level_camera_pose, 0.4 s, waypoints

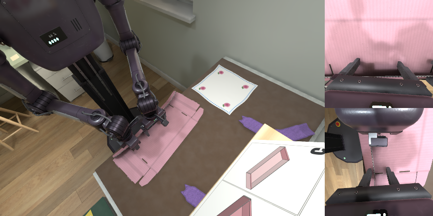R -236 689 237, -1 100 1, 76 1 -65, 42. L -132 710 336, 1 100 -1, -72 0 -69, 110. Base. Camera 736, -12 84 53, 99 14 0
R441672309499600501576501435042 L467677334501600499428500431110 B500500500

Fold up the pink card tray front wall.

R441674309500600500576500435040 L467680335500600500428500431110
